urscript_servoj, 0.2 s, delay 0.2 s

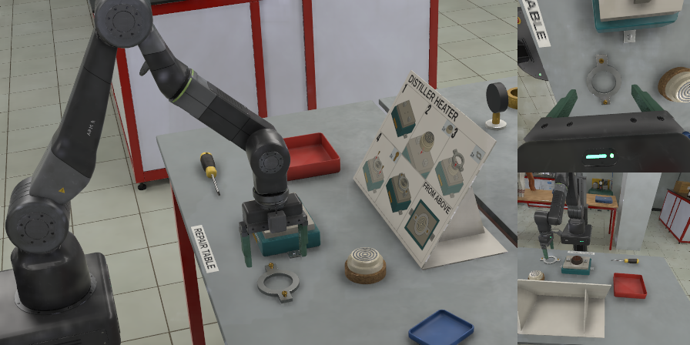R joints 6 37 96 0 47 85, 500 -110 70, 0 0 -100, 100 -1 0, 102. Torso joints 421. Base. Camera 161 -1527 1007, 19 87 -46, 96 -25 -7
servoj([0.1010, 0.6408, 1.6777, 0.0012, 0.8205, 1.4833])
rq_move(18)
set_torso([0.421])
set_base([0.000, 0.000, 0.0000])

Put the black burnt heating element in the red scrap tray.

servoj([-0.0413, 0.5741, 1.5991, 0.0013, 0.9686, 1.6252])
rq_move(42)
